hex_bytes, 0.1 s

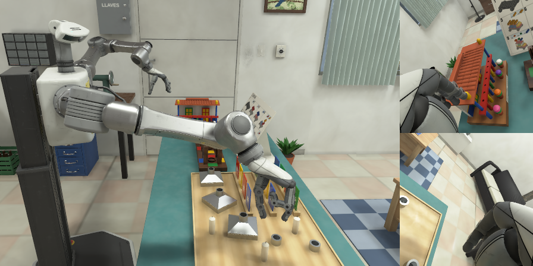R 189 438 589, -3 97 -26, 98 -3 -22, 20, tips 14 25 134, 16 76 136, 7 47 80, -11 43 71. L -230 383 1664, 0 100 0, -82 0 -57, 104, tips 9 10 133, 25 -112 135, 6 -113 135, -11 -113 131. Base. Camera 649, 0 36 93, 100 -1 0

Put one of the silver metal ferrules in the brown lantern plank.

8227F9866800800800D8380D8397FE8027BD800800800800800800800800800800800800800000800800800800800800800800800800800800800800800
